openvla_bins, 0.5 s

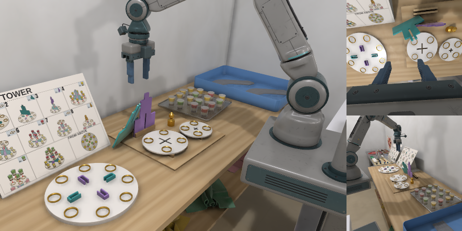R -119 -130 1022, -6 90 44, 63 -30 71, 60. Camera 630, 6 -90 -43

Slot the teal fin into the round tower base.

132 143 151 143 95 142 185
